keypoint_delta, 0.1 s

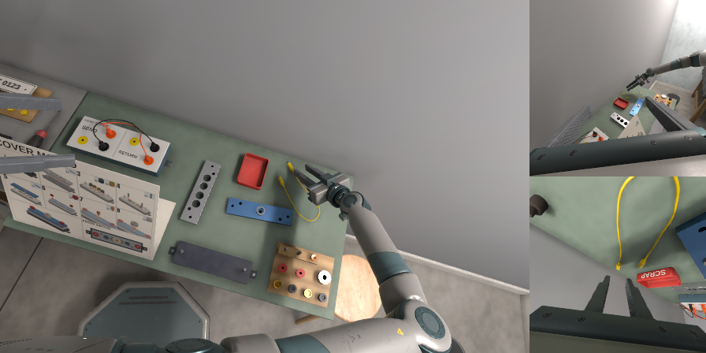R 295 905 419, -36 64 68, -88 0 -47, 37. L -289 531 290, 84 42 34, 43 -13 -89, 128. Base. Camera 983, 16 91 39, 98 -18 0

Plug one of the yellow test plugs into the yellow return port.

R494542520488487506497486509 L500500500501500501501500501 B500500500
